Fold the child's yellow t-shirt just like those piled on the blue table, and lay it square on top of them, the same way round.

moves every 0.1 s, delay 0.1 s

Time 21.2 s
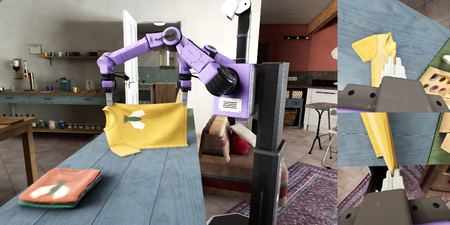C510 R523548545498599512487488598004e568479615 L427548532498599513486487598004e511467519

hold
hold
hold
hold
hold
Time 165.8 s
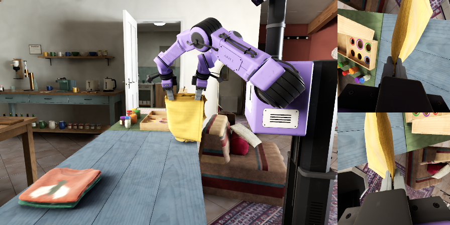C510 R540539541490586550507450586007e596462575 L507540543518586548494550414007e538473443

R500511482502500500500 L500511482502500500500
R499512478503500500500e470497479 L500513477503500500500
R499512474e468497474 L500512473503500500500
R499511471503500500500e467498471 L500512471503500500500
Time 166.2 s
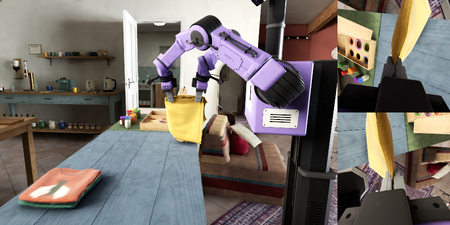C510 R540542537490585552506449585007e592460570 L506542539518585550494551414007e537472439

R500511468503500500500 L499510468503500500500
R499510466503500500500 L499509466503501500500
R499509464503500500500 L498508464503501500500e490500471
R498508463 L499509462503501500500
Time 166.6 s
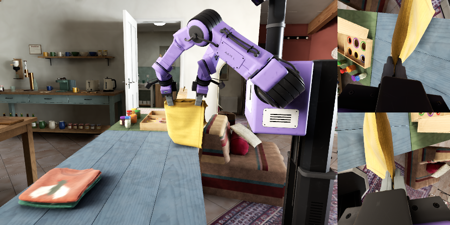C510 R539545528490583555506445584007e583458560 L506546530518583552494554416007e535469431

R499509462502500500500e473504463 L499509462503500500500
R499510463e474506464 L499510462
R499511463501500500500e475508466 L499511464
R499512465e477510468 L499512465
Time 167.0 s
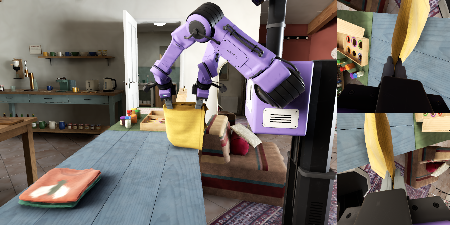C510 R538548516491581557506443582007e577457548 L505548519518581555494557418007e533468420

R499514467e478511471 L499514468
R499515470e480512473 L499515470
R499515474e481513476 L499515474
R499514477e484512480 L499514477
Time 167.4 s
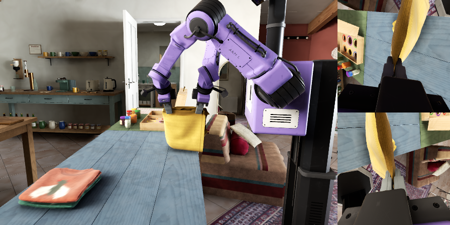C510 R538551506491581558506442582007e571459538 L504552508518581555494557418007e533468412

R500510484e487510487 L500510484
R501506491 L501506491
hold
hold
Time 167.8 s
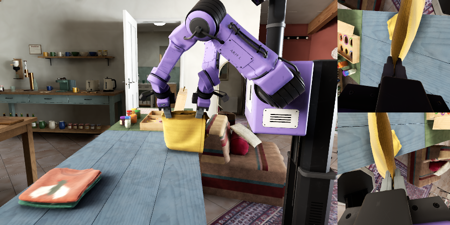C510 R537555500491581558506442582007e568461532 L503555502518581555494557418007e532468408

hold
hold
hold
hold
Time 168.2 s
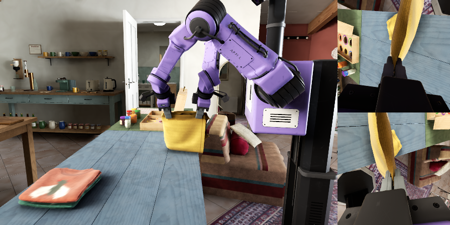C510 R537555500491581558506443582007e568461532 L503556502518581555494557418007e532468408

R501504496 L501504496
R501508492 L501508492
R501512487 L501512487
R500515483499500500500 L500515483
